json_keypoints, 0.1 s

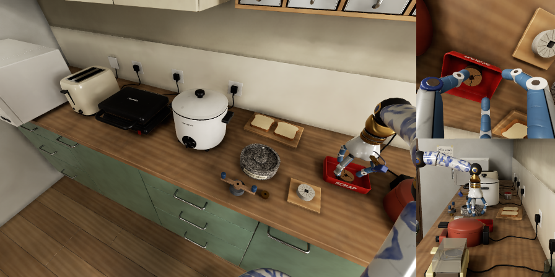R 616 -55 88, 0 -1 -100, 10 100 -1, 67, tips 0 -41 146, 36 20 146, -36 21 146. Base. Camera 13 190 629, 64 35 -69, 48 -88 0
{"arm": {"points": [615.9, -54.4, 208.4, 612.2, -98.8, 88.8, 620.7, -12.0, 88.1], "thumb": [0.0, -41.3, 146.2], "index": [36.4, 20.5, 146.3], "middle": [-36.2, 21.1, 146.3]}, "base": [0.0, 0.0, 0.000]}

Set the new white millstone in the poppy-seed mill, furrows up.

{"arm": {"points": [589.7, -33.3, 205.1, 592.0, -77.4, 85.2, 587.6, 10.8, 85.1], "thumb": [0.0, -41.5, 146.2], "index": [36.6, 20.5, 146.3], "middle": [-37.0, 21.2, 146.3]}}
